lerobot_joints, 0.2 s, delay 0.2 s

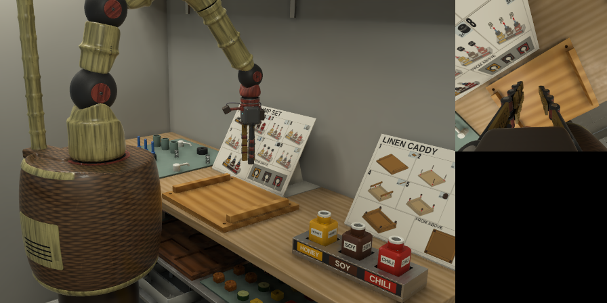R joints 23 13 41 91 -1 36 25, 519 -207 147, -1 -1 -100, -72 -69 2, 36. Torso joints 342. Base. Camera -937 -1148 664, 78 56 -28, 58 -82 0
{"j1.pos": 22.5, "j2.pos": 12.7, "j3.pos": 41.1, "j4.pos": 90.7, "j5.pos": -1.4, "j6.pos": 35.6, "j7.pos": 24.7, "grip.pos": 27, "t1.pos": 341.6, "forward.pos": 0.0, "left.pos": 0.0, "turn_left.pos": 0.0}

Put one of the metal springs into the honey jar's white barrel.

{"j1.pos": 11.8, "j2.pos": 15.2, "j3.pos": 40.3, "j4.pos": 88.1, "j5.pos": -0.2, "j6.pos": 36.4, "j7.pos": 39.7, "grip.pos": 27, "t1.pos": 341.5, "forward.pos": 0.0, "left.pos": 0.1, "turn_left.pos": 0.0}
